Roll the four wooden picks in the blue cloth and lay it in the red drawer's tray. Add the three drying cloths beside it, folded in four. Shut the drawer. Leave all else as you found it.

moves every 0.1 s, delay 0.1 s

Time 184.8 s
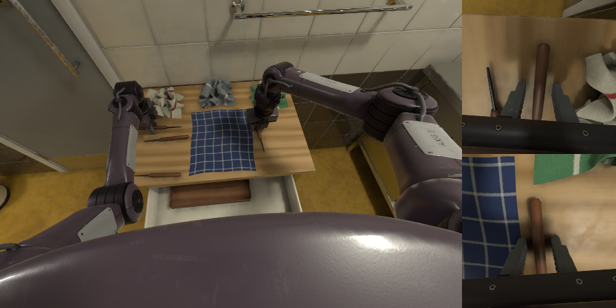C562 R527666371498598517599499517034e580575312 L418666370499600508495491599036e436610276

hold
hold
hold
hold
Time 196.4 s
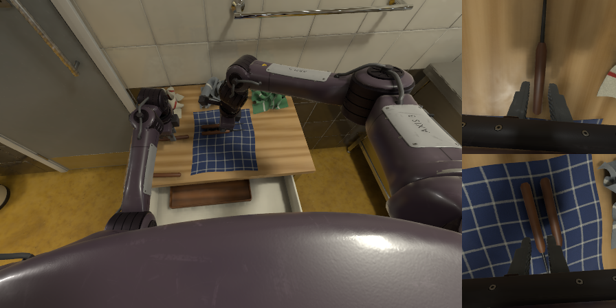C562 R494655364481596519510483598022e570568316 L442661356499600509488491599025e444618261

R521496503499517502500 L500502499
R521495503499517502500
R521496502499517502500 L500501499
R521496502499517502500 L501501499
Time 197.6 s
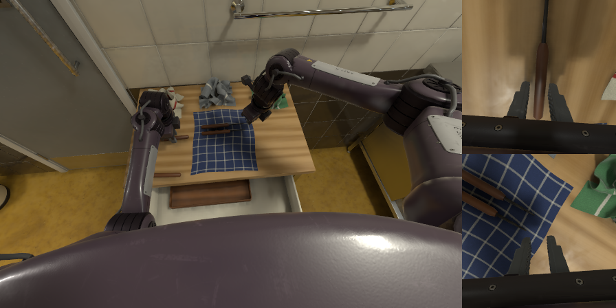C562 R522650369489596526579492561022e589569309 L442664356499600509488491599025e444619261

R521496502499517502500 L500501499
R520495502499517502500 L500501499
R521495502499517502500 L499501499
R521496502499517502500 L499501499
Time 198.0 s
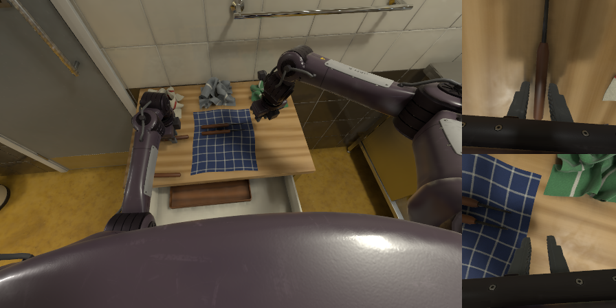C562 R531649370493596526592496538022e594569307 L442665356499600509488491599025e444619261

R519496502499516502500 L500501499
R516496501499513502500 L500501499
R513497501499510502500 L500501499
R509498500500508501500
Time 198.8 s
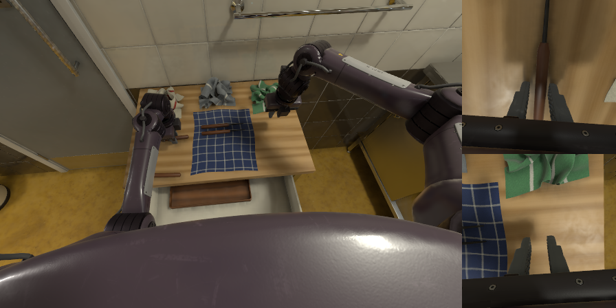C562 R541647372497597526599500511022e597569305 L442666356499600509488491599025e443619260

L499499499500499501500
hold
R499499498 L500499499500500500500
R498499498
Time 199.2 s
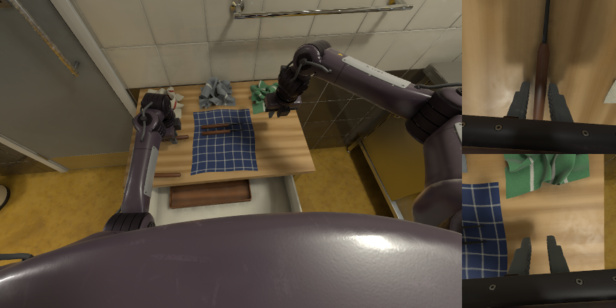C562 R541647372497597526599500512022e597569305 L442666356498600508488491599025e443619261

hold
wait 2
L499499499500500500475
hold
hold
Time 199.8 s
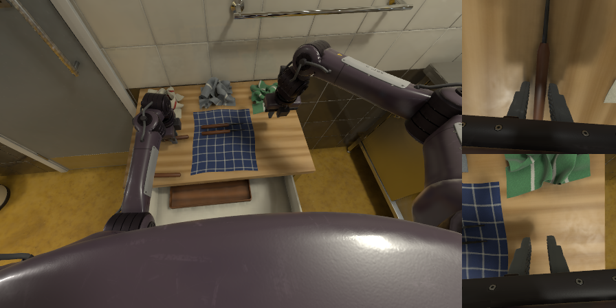C562 R541647372497597526599500512022e597569305 L442666356498600508488492599025e443619261

hold
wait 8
L499500498
hold
hold
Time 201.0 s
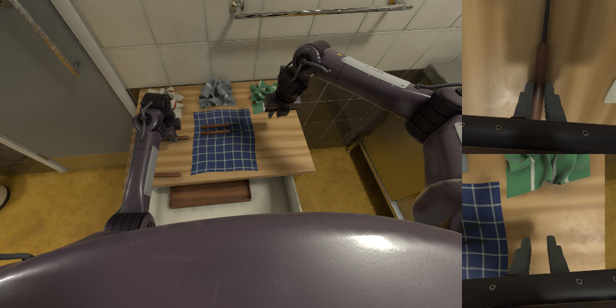C562 R541647372497597526599500512022e597569305 L442666356498600508488491599014e443619260

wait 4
L499495498
L499488498
L501481500501500499500
L505478500
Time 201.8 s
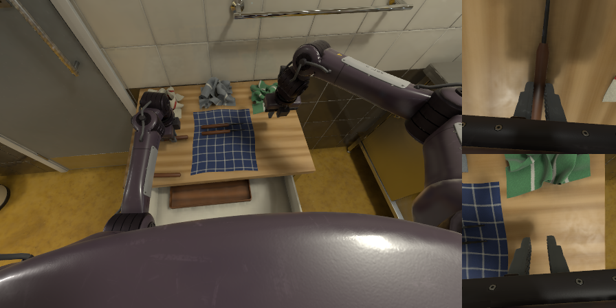C562 R541647372497597526599500512022e597569305 L442662356499600508488491599014e444619261

L515481503501501500500
L524488505502501500500
L529494506502500500500
L530497507502500500500
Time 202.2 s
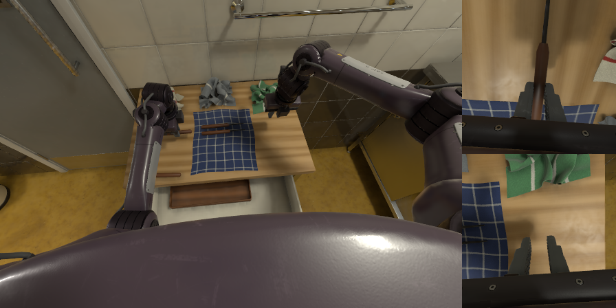C562 R541647372497597526599500512022e597569305 L450656358499599511489489599014e446618263

L531498507502500500500
L531498506503500500500
L530499506503500500500
L530499506502500500500
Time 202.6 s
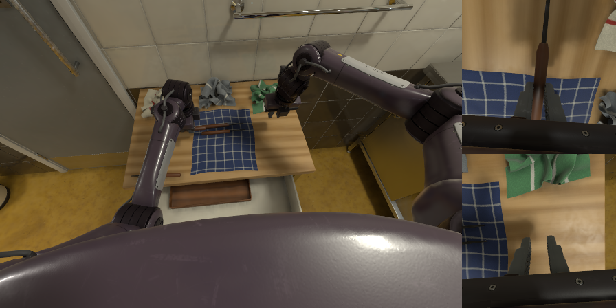C562 R541647372497597526599500512022e597569305 L464655361498599514488486598014e448616266

L530498507502500500500
L530498506502500500500
L530498506503500500500
L531498506
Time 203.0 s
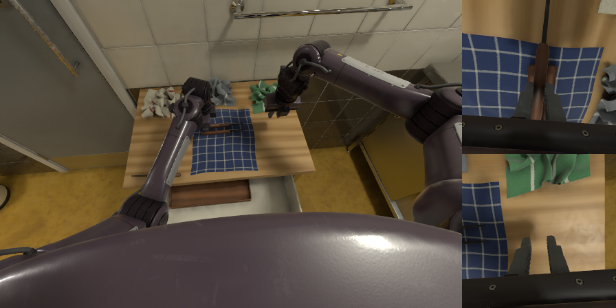C562 R540647372497597526599500512022e597569305 L478655365498599517488483598014e452613270

L530498507502500500500e509489515
L529499506503500500500e508489514
L523506504e508491510
L516513503501500499500e506493508
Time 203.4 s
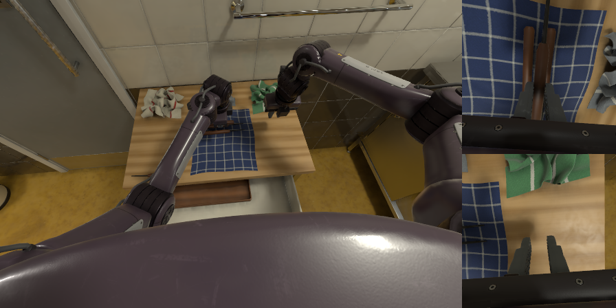C562 R540647372497597526599500512022e597569305 L491655368497598520489480597014e455609275

L508514501e502495506
L501511500
L498506499
L499502498
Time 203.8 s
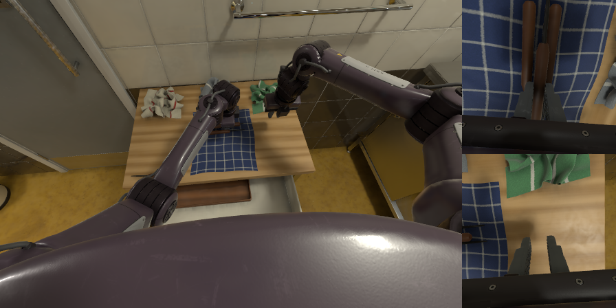C562 R540647372497597526599500512022e597569305 L494661369498598521488479597014e456609276

hold
hold
L498499499500500500516
hold
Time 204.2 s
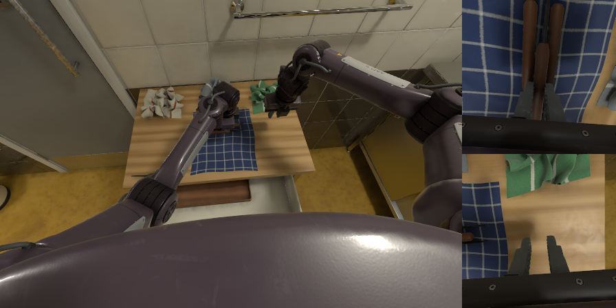C562 R540647372497597526599500512022e597569305 L494661369498598521488479597014e455609276

hold
hold
hold
hold
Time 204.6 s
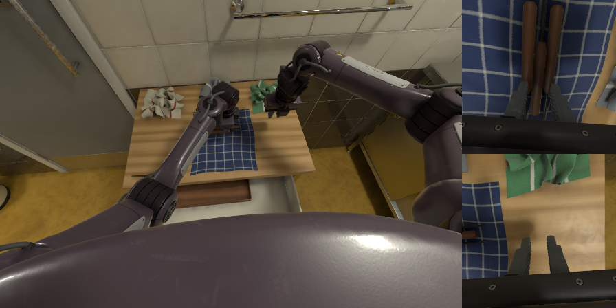C562 R540647372497597526599500512022e597569305 L494661369498598521488479597030e456609276

hold
hold
L500492498
L499485495
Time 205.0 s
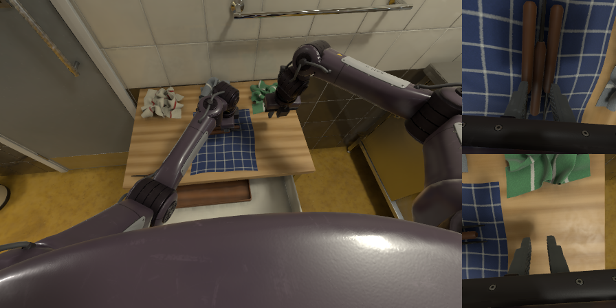C562 R540647372497597526599500512022e597569305 L494660369498598520488479597030e456609276

L492482489
L483484482
L476491477499501500500
L471497473498501500500
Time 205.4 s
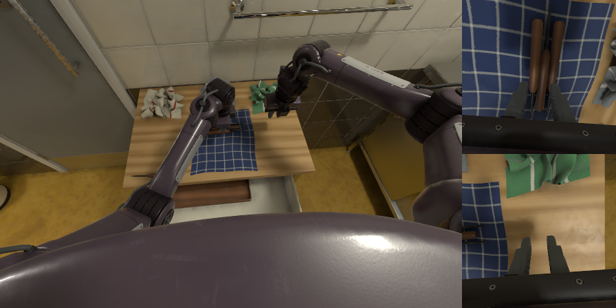C562 R540647372497597526599500512022e597569305 L488654362498598520489480597030e452614269

L469499472498501500500
L469499472498501501500
L469499472498501501500
L469500472498501500500
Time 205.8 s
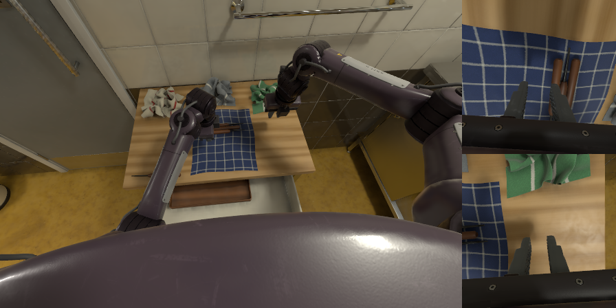C562 R540647372497597526599500512022e597569305 L475654350498598518491482598030e448620256

L469500472498501500500
L469499472498501500500
L469499473498501500500e503505477
L469500472498501500500e505504477
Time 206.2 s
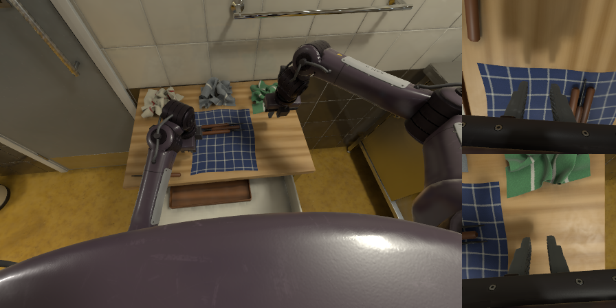C562 R541647372497597526599500512022e597569305 L461653338499599515492485599030e448623244

L469500472498501500500e505502477
L469499472498501501500e506501479
L469499472498501501500e507501480
L470500473498501500500e507500481
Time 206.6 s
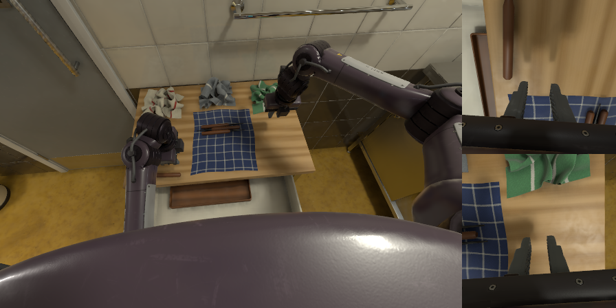C562 R541647372497597526599500512022e597569305 L448653326499599513494487599030e451624233

L474504475498501500500e506499483
L479510478
L488513486
L496513493
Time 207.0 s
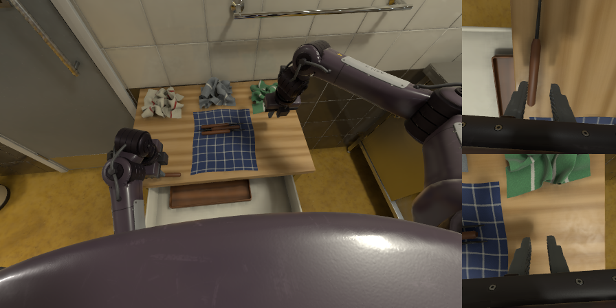C562 R541647372497597526599500512022e597569305 L439657317499599511495489599030e453624225

L499509497
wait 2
L500499499
L500500499
L500505499499500500500
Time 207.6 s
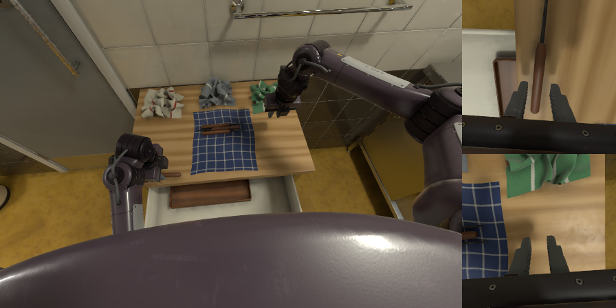C562 R541647372497597526599500512022e597569305 L439659316499599511495489599030e452624223

L500511498
L500513498499500499500
L500513498
L500507499499500500500
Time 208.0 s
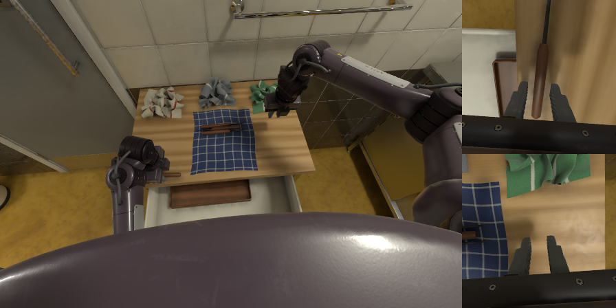C562 R541647372497597526599500512022e597569305 L439664316499600509495491599030e451624223

hold
L499500499
hold
L500499499500500500470
L500499499
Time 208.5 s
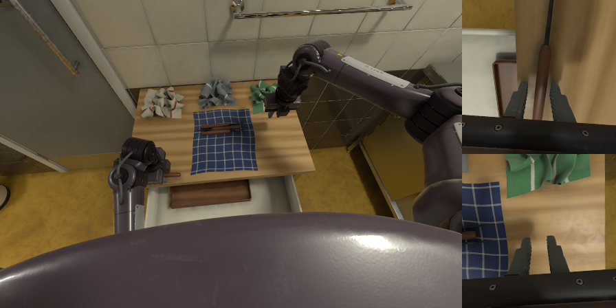C562 R541647372497597526599500512022e597569305 L439666316499600508495492600030e450624223

hold
hold
hold
hold
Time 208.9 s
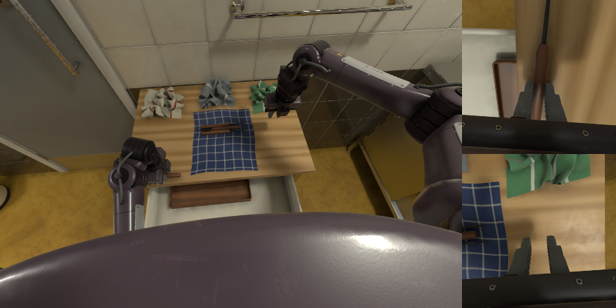C562 R541647372497597526599500512022e597569305 L439666316499600508495492600014e450624223

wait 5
Le505500505
hold
L499498499
L500492499
